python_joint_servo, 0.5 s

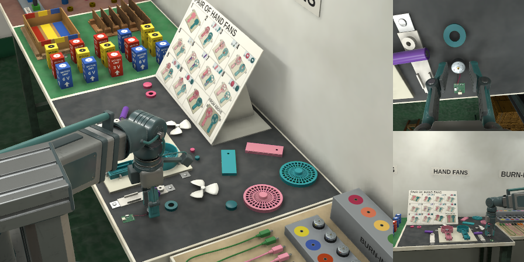R joints 60 77 24 15 0 -76 34, 291 -423 25, 0 0 -100, -100 8 0, 35. Torso joints 659. Camera -844 -40 1084, 75 -33 -58, -41 -91 -1
arm.servo_j([1.054, 1.336, 0.024, 0.015, 0.002, -1.332, 0.596])
arm.gripper.move(0.035)
torso.move(0.659)

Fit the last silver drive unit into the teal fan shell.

arm.servo_j([1.053, 1.334, 0.025, 0.016, 0.000, -1.339, 0.597])
arm.gripper.move(0.015)
